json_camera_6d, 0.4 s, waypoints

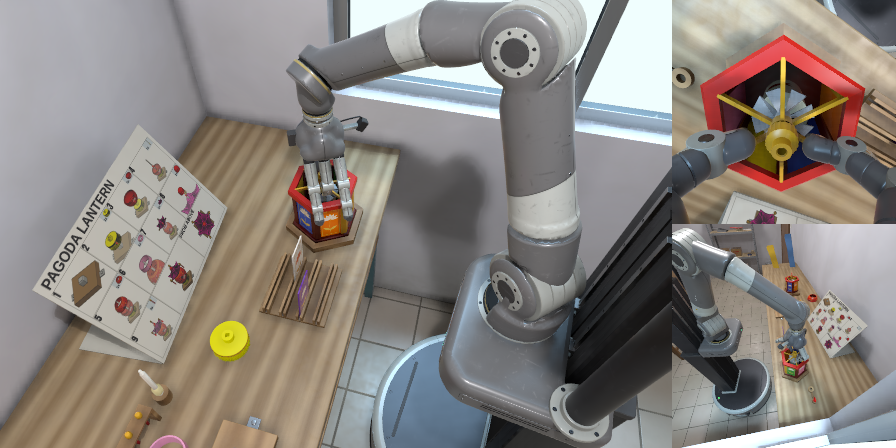R -30 -102 1098, 3 60 80, 21 78 -59, 37, tips 0 -35 160, 30 124 157, 0 25 160, -30 121 160. Base. Camera 970, -2 -61 -79
{"arm": {"position": [-0.030, -0.102, 1.098], "rotation": [0.977, -0.185, 0.108, 0.213, 0.776, -0.594], "gripper": 0.037, "thumb": [0.000, -0.035, 0.160], "index": [0.030, 0.124, 0.157], "middle": [0.000, 0.025, 0.160], "ring": [-0.030, 0.121, 0.160]}, "base": [0.000, 0.000, 0.000]}

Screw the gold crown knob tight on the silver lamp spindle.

{"arm": {"position": [-0.031, -0.102, 1.097], "rotation": [0.977, -0.186, 0.109, 0.214, 0.776, -0.593], "gripper": 0.030, "thumb": [0.000, -0.032, 0.158], "index": [0.030, 0.124, 0.157], "middle": [0.000, 0.020, 0.160], "ring": [-0.030, 0.125, 0.157]}, "base": [0.001, 0.000, 0.000]}
